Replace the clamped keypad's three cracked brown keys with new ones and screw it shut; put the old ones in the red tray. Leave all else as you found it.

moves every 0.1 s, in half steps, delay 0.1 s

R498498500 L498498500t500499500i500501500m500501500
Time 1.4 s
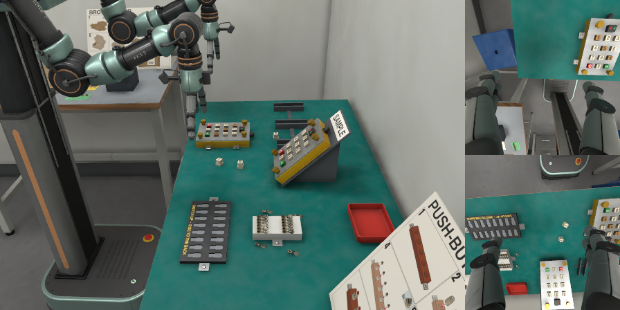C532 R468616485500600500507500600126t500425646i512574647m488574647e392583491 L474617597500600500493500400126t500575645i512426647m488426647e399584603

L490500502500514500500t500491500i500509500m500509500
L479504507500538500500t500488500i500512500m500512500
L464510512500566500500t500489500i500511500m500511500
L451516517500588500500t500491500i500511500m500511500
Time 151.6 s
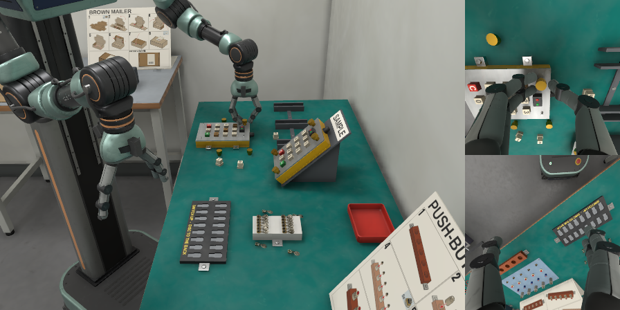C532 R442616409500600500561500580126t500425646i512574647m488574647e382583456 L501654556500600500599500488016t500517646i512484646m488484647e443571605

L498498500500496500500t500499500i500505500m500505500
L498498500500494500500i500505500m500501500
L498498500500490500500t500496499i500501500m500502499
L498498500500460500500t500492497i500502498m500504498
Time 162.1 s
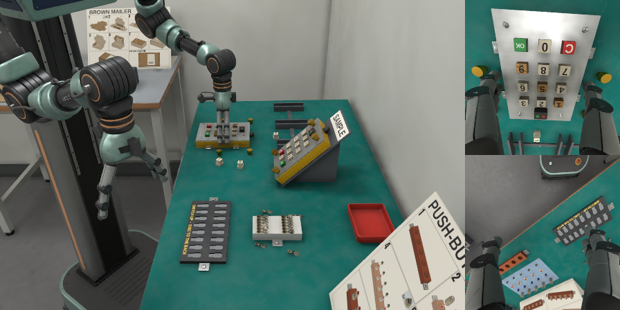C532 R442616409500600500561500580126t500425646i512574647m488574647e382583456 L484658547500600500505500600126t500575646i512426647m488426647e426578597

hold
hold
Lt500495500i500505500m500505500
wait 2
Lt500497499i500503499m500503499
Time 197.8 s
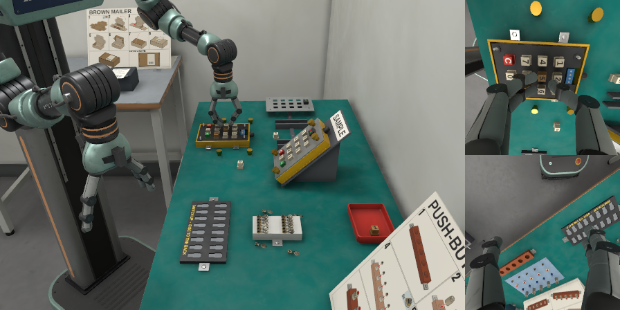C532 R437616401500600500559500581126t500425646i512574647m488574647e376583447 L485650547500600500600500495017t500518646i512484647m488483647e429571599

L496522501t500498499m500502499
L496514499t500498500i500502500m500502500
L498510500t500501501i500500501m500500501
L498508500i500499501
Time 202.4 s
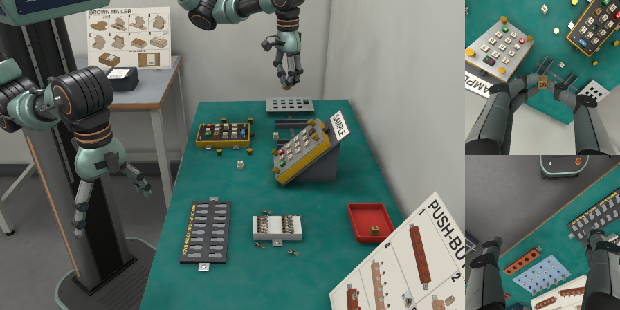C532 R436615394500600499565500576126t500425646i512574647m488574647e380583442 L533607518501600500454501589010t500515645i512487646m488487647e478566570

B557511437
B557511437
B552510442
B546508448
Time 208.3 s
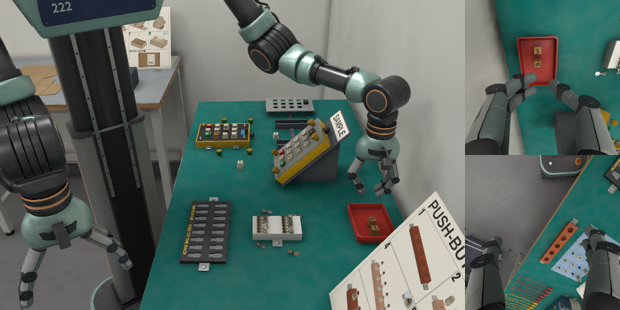C532 R432616356500600500586500552126t500425646i512574647m488574647e393583421 L570639438501600500401501515019t500518645i512483646m488483647e518574498

L460422552500532502500
L460422550500532502500
L461424548500532502500
L463428547500530502500
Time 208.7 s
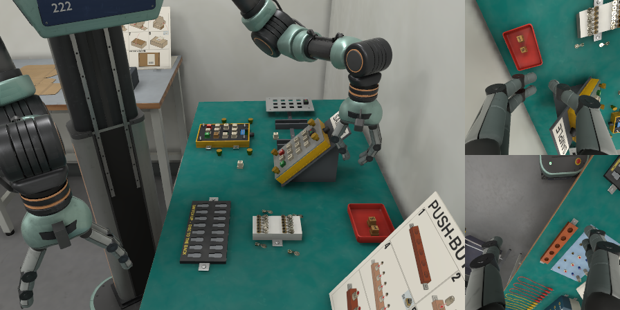C532 R432616356500600500586500552126t500425646i512574647m488574647e393583421 L561620450501600500409501541019t500518645i512483646m488483647e524566522

L468436542500526502500
L474450532500520502500
L482468520500512502500
L492484508
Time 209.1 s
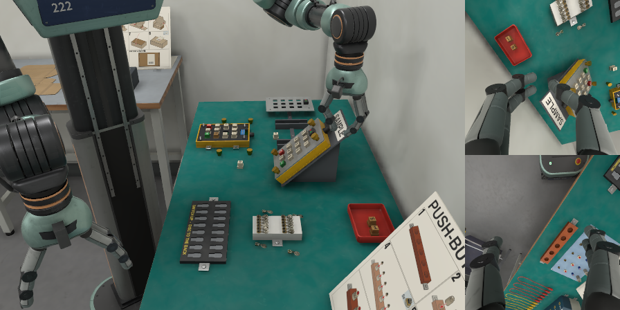C532 R432616356500600500586500552126t500425646i512574647m488574647e393583421 L555609457501600500417501555019t500518645i512483646m488483647e531553533

hold
L498498500
hold
B497502504
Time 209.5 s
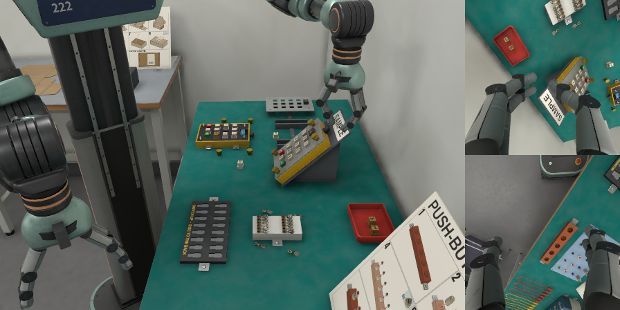C532 R432616356500600500586500552126t500425646i512574647m488574647e393583421 L554607458500600500418500557019t500518645i512483646m488483647e532550535

B487508515
B473515530
B461520544
B452524553
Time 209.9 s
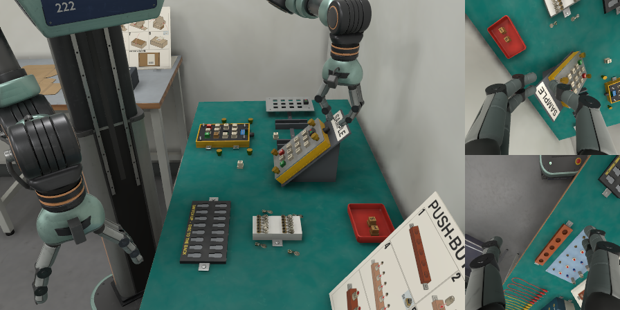C532 R439617364500600501582500557126t500425646i512574647m488574647e397583432 L555607474500600501414499551019t500518645i512483646m488483647e527549557

B451525554
B455524550
B462520543
B476513528
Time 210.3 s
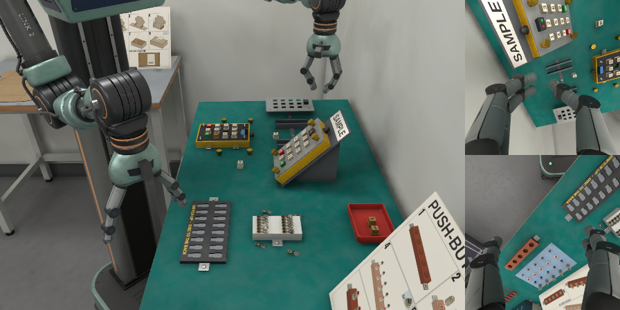C532 R454615394500600499573501568126t500425646i512574647m488574647e403583448 L553607518500600499408500539019t500518645i512483646m488483647e516549587

B491505512
hold
hold
hold
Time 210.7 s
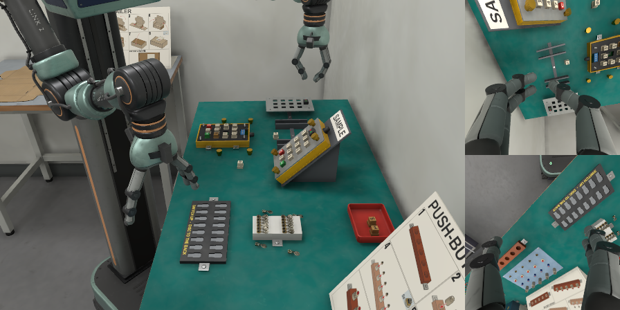C532 R458616402500600500570500572126t500425646i512574647m488574647e404583454 L551607532500600499406500534019t500518645i512483646m488483647e510550599

hold
hold
hold
hold
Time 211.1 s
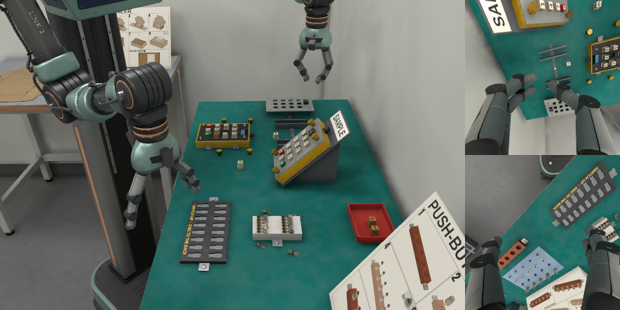C532 R458616401500600500570500572126t500425646i512574647m488574647e404583454 L551607531500600500406500534019t500518645i512483646m488483647e511549599

hold
hold
L485516505500496500500
L471538517500492500500
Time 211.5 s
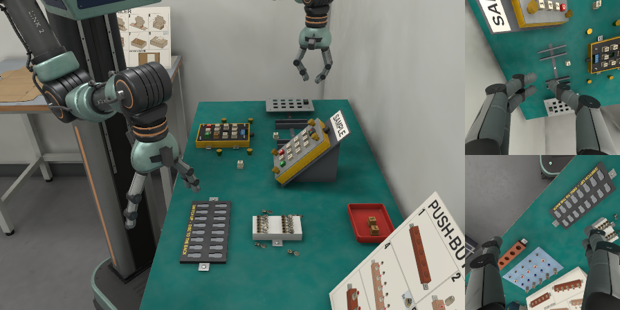C532 R458616401500600500570500572126t500425646i512574647m488574647e404583454 L551607530500600500406500534019t500518645i512483646m488483647e510550599

L458558524500488500500
L448572526500486500500
L444582525500484500500
L442584525500482498500
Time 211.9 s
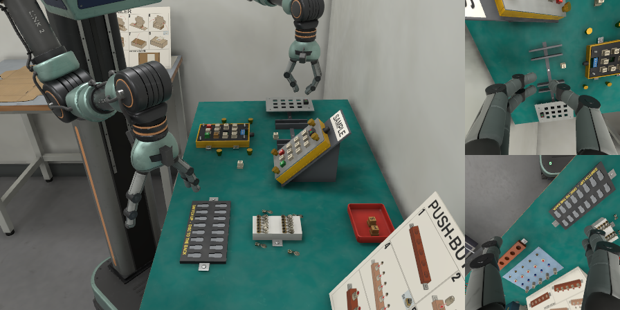C532 R458616401500600500570500572126t500425646i512574647m488574647e404583454 L543620535500600500404500526019t500518645i512483646m488483647e504552603

L441586528500482498500
L443586527500482500500
L450580523500484500500
L461572519500488500500
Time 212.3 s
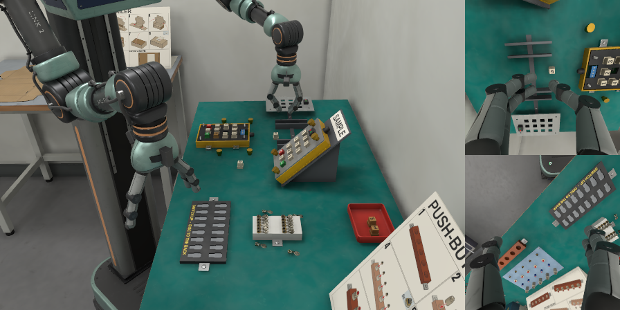C532 R458616401500600500570500572126t500425646i512574647m488574647e405583454 L532639540500600500401500513019t500518645i512483646m488483647e489561605

L478556511500494500500
L491542504
L498522498
L498506498
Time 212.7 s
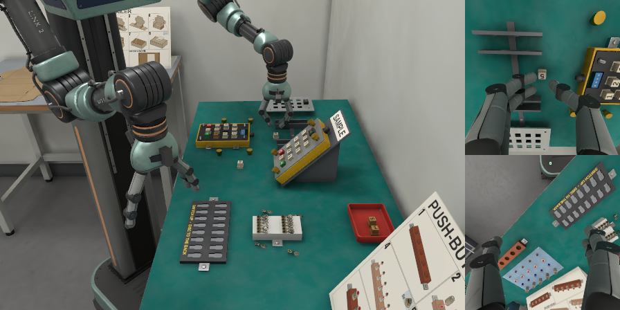C532 R458616401500600500570500572126t500425646i512574647m488574647e405582454 L526652543499600500400499508019t500518645i512483646m488483647e479568601

hold
hold
hold
L498498500500498500500
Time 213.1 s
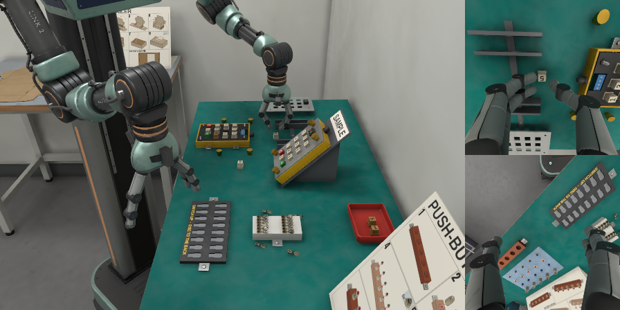C532 R458616401500600500570500572126t500425646i512574647m488574647e405583454 L526653543500600500400500508019t500518645i512483646m488483647e478568601

hold
hold
L500510500500496498500
L500520502500494498500
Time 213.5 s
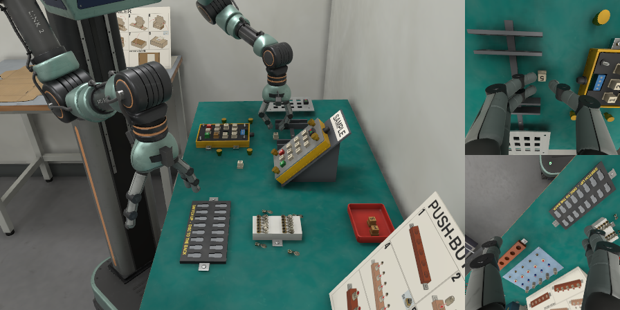C532 R458616401500600500570500572126t500425646i512574647m488574647e405583454 L526653543500600500400500507019t500518645i512483646m488483647e478568601

L500522502500494500500
L498520500
L498516500
L498512500
